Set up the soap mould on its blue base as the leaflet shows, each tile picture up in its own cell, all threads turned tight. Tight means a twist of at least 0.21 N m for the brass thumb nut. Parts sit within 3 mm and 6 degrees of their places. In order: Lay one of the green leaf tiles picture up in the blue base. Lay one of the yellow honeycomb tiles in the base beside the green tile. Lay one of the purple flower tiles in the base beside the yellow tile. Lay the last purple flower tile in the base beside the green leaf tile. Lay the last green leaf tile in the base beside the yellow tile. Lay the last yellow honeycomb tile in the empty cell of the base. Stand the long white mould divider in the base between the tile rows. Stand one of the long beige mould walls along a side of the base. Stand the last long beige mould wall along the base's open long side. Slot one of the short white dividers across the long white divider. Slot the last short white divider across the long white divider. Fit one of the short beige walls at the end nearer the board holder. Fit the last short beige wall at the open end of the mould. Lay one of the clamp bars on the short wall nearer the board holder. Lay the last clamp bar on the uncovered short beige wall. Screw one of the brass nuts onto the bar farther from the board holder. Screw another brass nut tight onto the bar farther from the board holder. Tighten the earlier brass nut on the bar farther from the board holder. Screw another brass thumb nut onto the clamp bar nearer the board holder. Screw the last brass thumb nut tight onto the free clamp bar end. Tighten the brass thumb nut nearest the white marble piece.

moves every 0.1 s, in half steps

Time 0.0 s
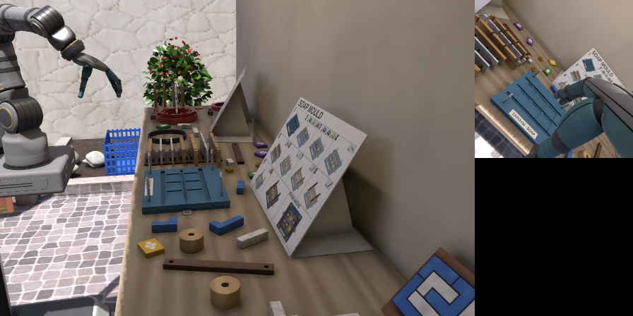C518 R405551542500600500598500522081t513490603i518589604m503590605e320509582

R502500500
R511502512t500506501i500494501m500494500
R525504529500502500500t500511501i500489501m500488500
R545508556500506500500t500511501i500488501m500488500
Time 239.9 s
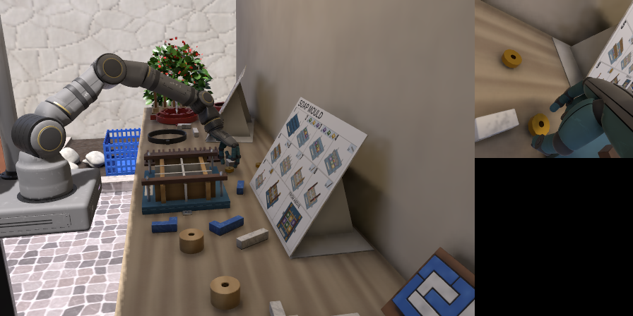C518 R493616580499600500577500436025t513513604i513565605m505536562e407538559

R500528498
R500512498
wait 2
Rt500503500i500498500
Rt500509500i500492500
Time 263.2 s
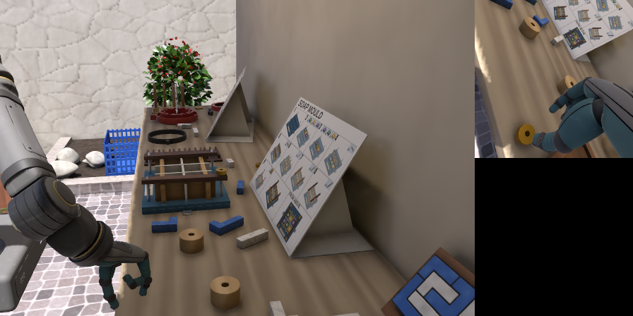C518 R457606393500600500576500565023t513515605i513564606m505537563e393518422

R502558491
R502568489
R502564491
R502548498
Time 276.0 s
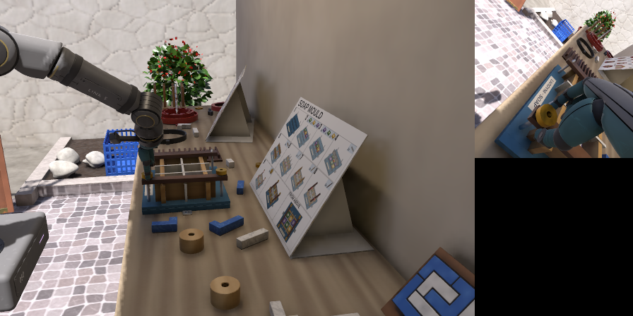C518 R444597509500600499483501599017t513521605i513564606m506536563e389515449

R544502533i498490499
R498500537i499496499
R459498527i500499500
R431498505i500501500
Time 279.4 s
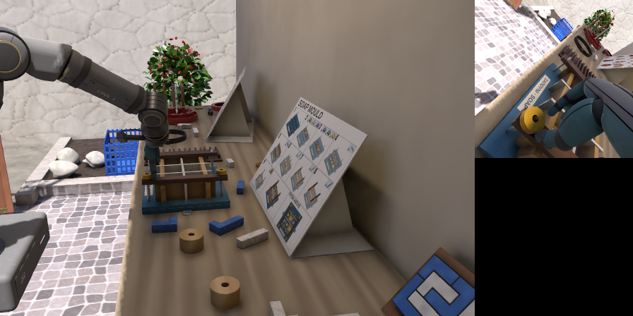C518 R444598514500600500484500599015t511520605i512558605m506536563e392516451

R431498474
R439498464500500502500t509504500
R479500461t509508500
R523500462t503504500
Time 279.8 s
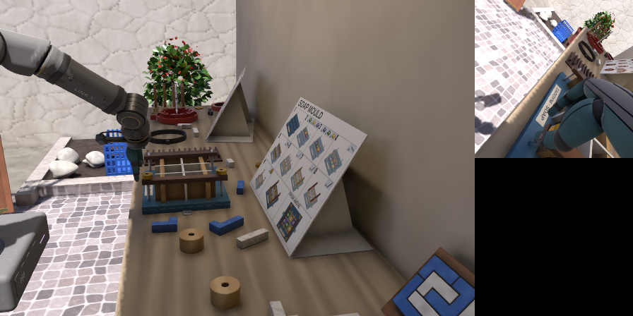C518 R434598508500600500484500599015t513520605i512558605m506536563e384512447

R559500481t500501500
R577500504e552524522
R577500524t499499500
R566502531i499491499
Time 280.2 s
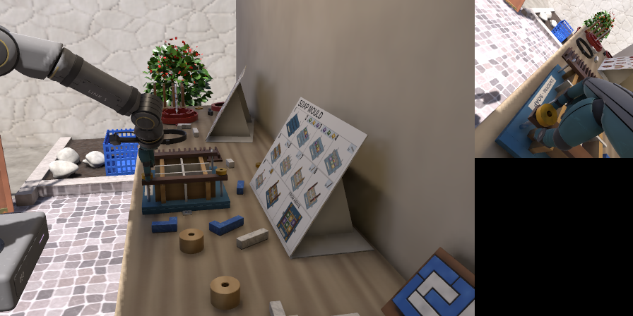C518 R444598508500600500483500599017t513521605i513564606m506536563e391516450

R520500537i500492499
R477498536i500498500
R442498517
R427498493i500501500
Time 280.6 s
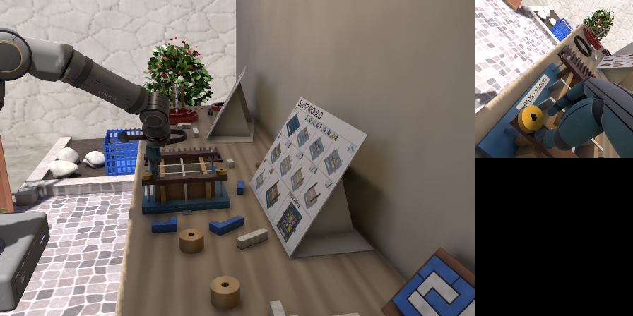C518 R444598514500600500484500599014t511520605i513558606m506536563e392516452

R428500471
R441500464t509504500
R479500461t509509500
R523500462t503504500
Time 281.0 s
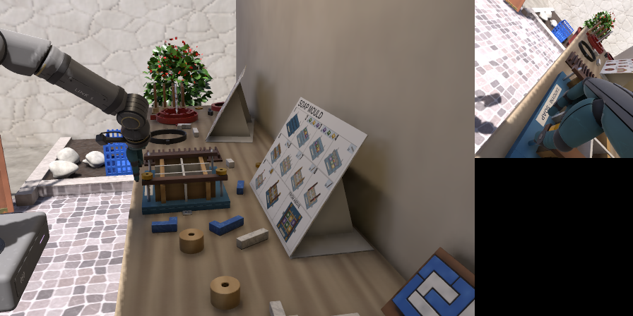C518 R434598509500600500484500599015t513520605i513558605m506536563e384512448

R559500481t500501500
R575500504
R577498524
R566502531i499492499
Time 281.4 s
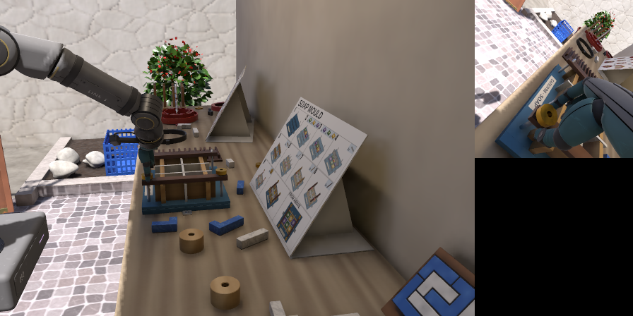C518 R444598508500600500483500599017t513521605i513564606m506536563e391516450

R520500535i499491499
R477500536i500498500
R442498517
R427498493
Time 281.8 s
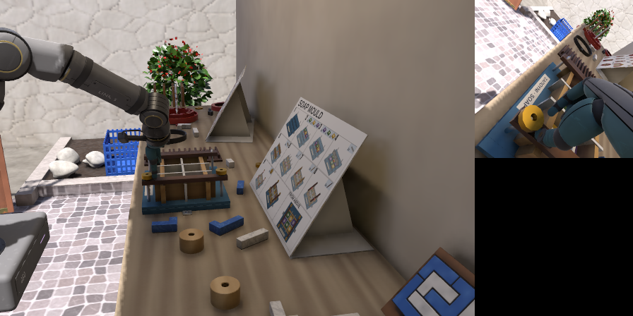C518 R444598514500600500484500599014t511520605i513557606m506536563e392516451

R429498473
R439498464t509504500
R479500461t510509500
R523500462t503503500
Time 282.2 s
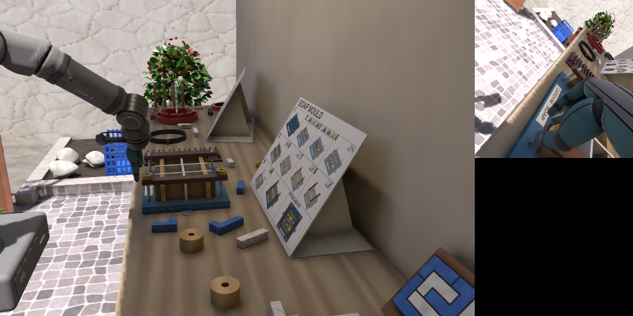C518 R434598509500600500484500599014t513520605i513558606m506536563e384512448

R559500481t500501500
R575500504
R572500521
R563502525
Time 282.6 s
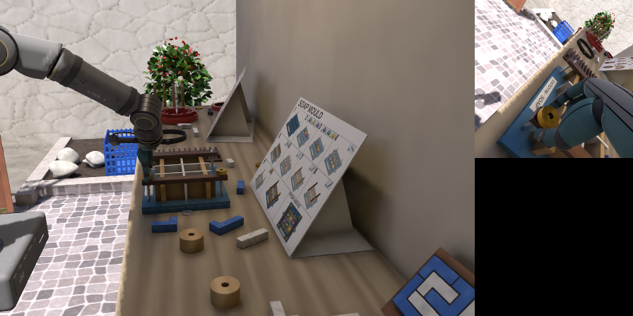C518 R444598508500600500483500599017t513521605i514565606m506536563e391516449

R533502519i499491498
R509498512i499497499
Ri499500500
R500498500
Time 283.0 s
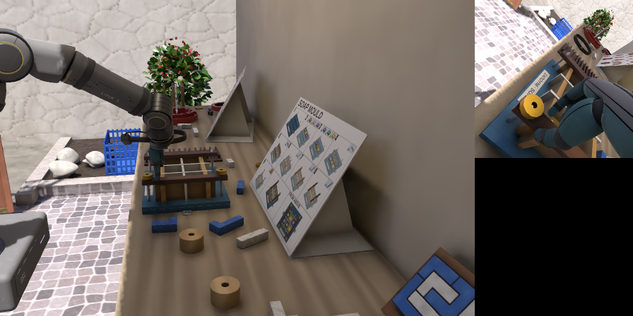C518 R448598511500600500484500599013t513521605i512557605m506536563e394517451

Ri500501500
hold
Rt499496501i501505501m499500503
Rt499487502i501513502m499503518
Rt499477500i503521501m498521535
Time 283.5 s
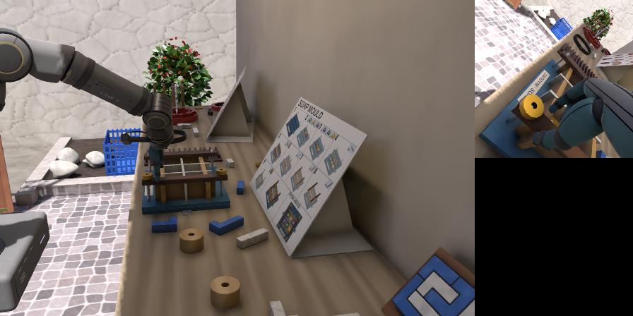C518 R448598511500600500484500599025t513514606i513567607m505537574e394517451

Rt500474498i505523499m499542538
Rt500480497i505517498m500548524
Ri505511498m502532508
Rm502518500
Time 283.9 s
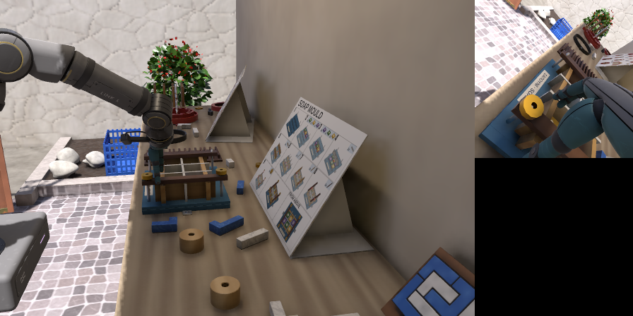C518 R448598511500600500484500599081t512491604i519587605m505584606e394517451

hold
R496498499t500502501i501498501m500497500
R474498495t500508501i500492500m500488500
R453498492t500511501i500489500
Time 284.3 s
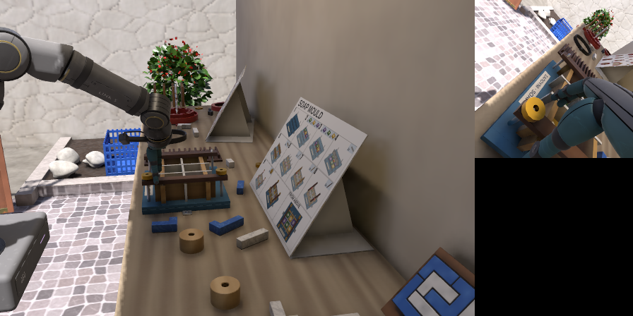C518 R446598511500600500484500599075t512494604i520581606m505580606e393517451

R455500491t500511501i500490500m500489500
Rt500509501i500490500m500488500
Rt500506499i500488500m500488500
Rt500503498i500489500m500488500
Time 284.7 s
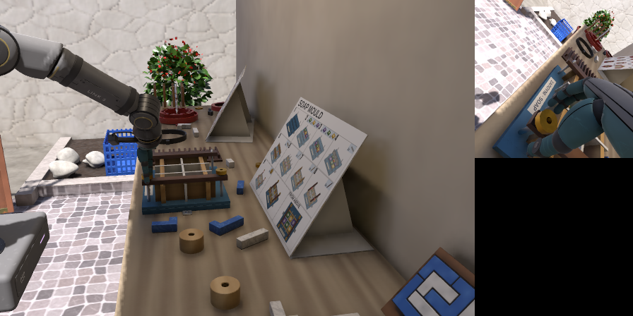C518 R441598510500600500484500599049t512505605i520568606m505567606e389515449

Rt500505499i500489500m500488500
Rt500509500i500487500m500487500
Rt500511500i500488500m500494500
Rt500511500i500493500m500499500
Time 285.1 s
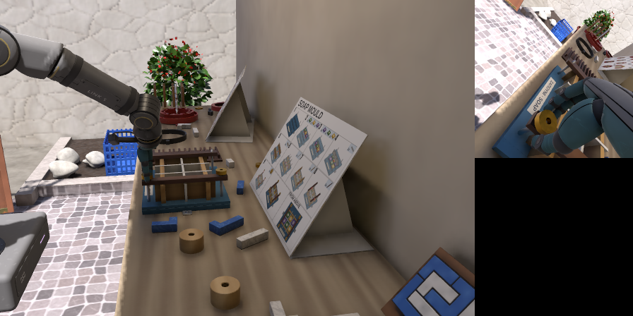C518 R441598510500600500484500599029t512515605i520556606m505556606e389515449

Rt500511500i500500499m500500499
Rt500506500i500496499m500498499
Rt501508498i499490498m500493498
Rt502518494i497483495m499486495
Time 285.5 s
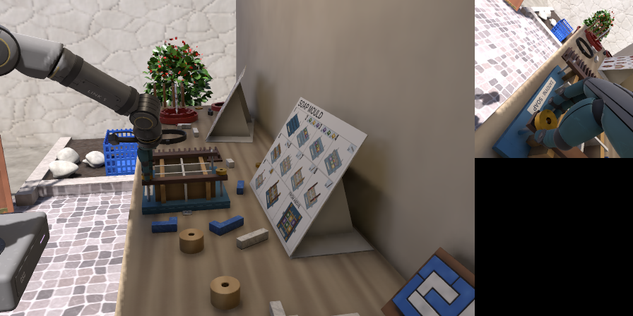C518 R441598510500600500484500599023t513520605i521555606m505556606e389515449

Rt502523492i497482494m499485494
R501498496500504500500t503526490i497482493m499485493
R503498495500522500500t503529488i497481493m500485493
R503498495500542500500t503530487i496480492m500484492
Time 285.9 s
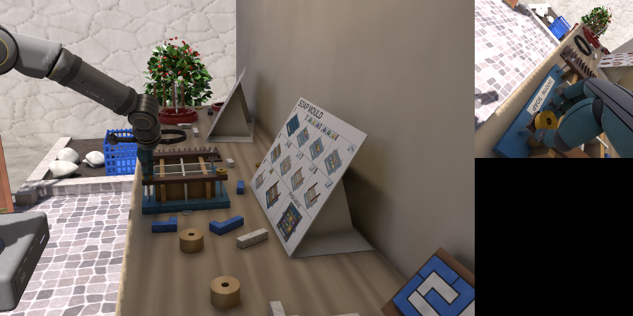C518 R441598510500600500490500600020t513521604i521554606m505554605e388514449

R503498495500558500500
R503498495500564500500t504529488i496481492
R505498495500566500500t506527490i497482493m499484493
R505498495500564498500
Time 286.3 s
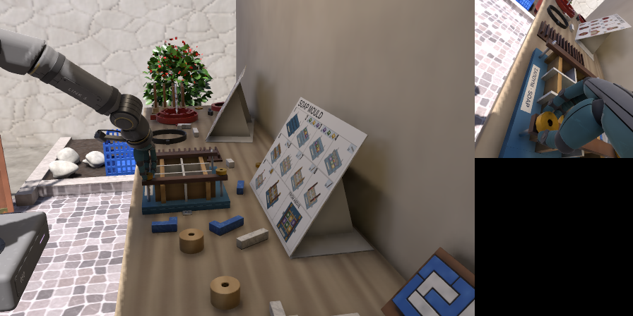C518 R440598510499600500526500596020t509521604i520553606m504555605e382512448

R505498495500552498500t507525491i498484494m500484493
R505498495500538498500i497485494m501485493
R507498494500528500500t508524492i497486495m500485493
R507498494500524500500t509522492i497487495
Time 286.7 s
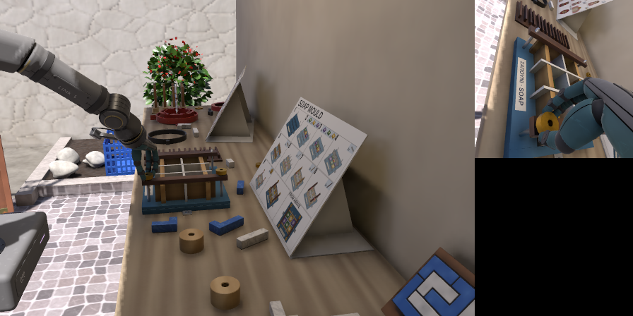C518 R441598511500600500547500588020t508521604i521552606m506556606e377510447

R507498492500524500500t510522493
R505498493500524500500t510521493m499486494
R505498493500524500500t510522492m499485493
R505498493500524500500t509523492
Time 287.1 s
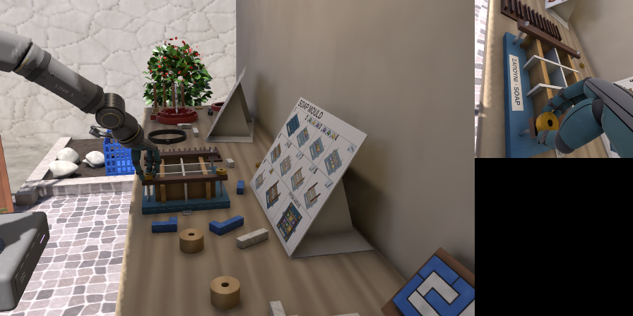C518 R441598511500600500558500582020t510521604i521552605m506556606e375510447

R505498493500524500500
R505498493500524500500
R505498493500524500500t510524492i496486495m498483493
R505498493500524500500
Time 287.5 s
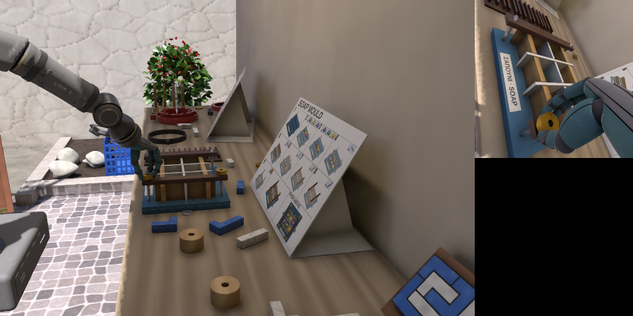C518 R441598511500600500567500574020t510521604i521552605m505556606e374510447

R507498492500522500500
R507498492500522500500
R502500498500498500500
Rt511524491m500483492
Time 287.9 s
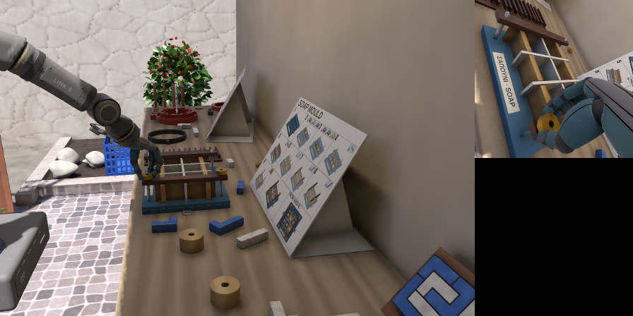C518 R440598511500600500571500570020t510521604i520551605m504556606e373510447

hold
R503498495
hold
Rt509520494i498490496m499487495
Rt503508499i499496499m500495499
Rt500499500i500501500m500501500
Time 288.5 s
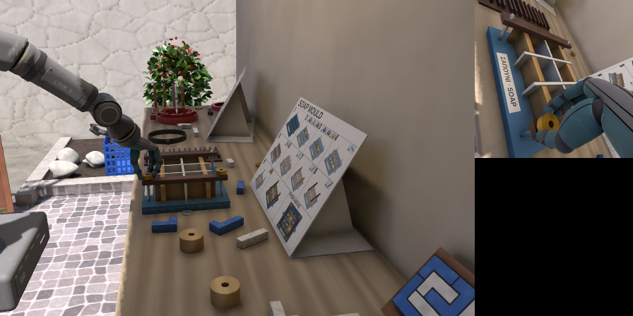C518 R440598511500600500569500572021t511520604i520551606m505556606e374510447

Rt500499500i500501500
Rt500499500i500502500m500501500
Rt500498500i500502500m500502500
Rt501495500i499506500m500504500
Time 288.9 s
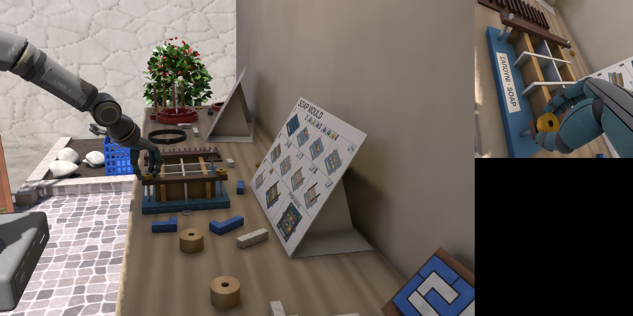C518 R440598511500600500570500572025t510518604i520554606m505558606e374510447

Ri500510499m500506499
R502500498t502499500i499510499m500503499
Ri500504499
hold
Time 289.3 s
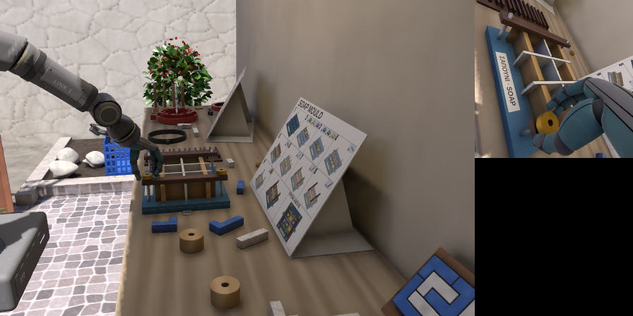C518 R441598511500600500570500571034t512516604i520563605m505563605e374510447

Ri500498500
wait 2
R502486498t500499500i500501500m500501500
R502472498
R502454498
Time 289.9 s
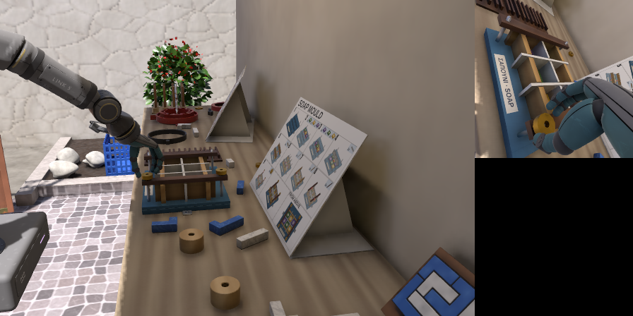C518 R441596511500600500570500571035t512515604i520563605m505563605e373509446

R500448498
R500450500
R500460500
hold
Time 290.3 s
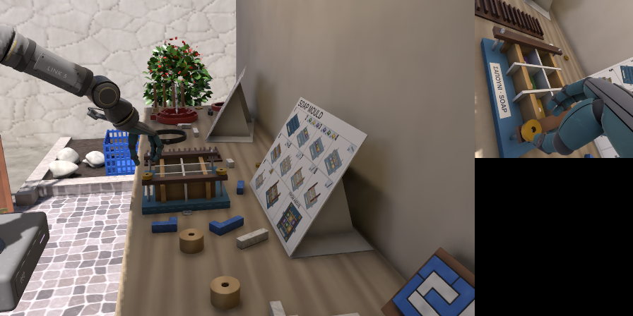C518 R440588511500600500570500571036t512515604i520563605m505564605e370509444

R502490498
hold
hold
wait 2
B502506500
